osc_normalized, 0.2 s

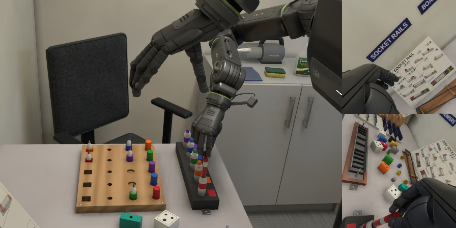R 363 -81 165, 2 -3 -100, 62 79 -1, 5, tips 12 30 105, 20 46 106, 5 49 106, -9 34 54, -18 33 49. L 529 266 486, 0 0 -100, -100 0 0, 81, tips 13 10 103, 18 -89 104, 3 -90 105, -11 -90 102, -24 -88 86. Base. Camera 621 836 720, -15 -89 -43, -99 13 7

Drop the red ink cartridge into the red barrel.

[0.000, -0.001, -0.030, 0.000, 0.000, 0.000, 1.00, 0.000, 0.000, 0.000, 0.000, 0.000, 0.000, 0.000, 0.000, 0.000, 0.000, 0.000, 0.000, 0.000, 0.000, 0.000, 0.000, 0.000, 0.000, 0.000, 0.000, 0.000, -1.00, 0.000, 0.000, 0.000, 0.000, 0.000, 0.000, 0.000, 0.000, 0.000, 0.000, 0.000, 0.000, 0.000, 0.000, 0.000, 0.000, 0.000, 0.000]
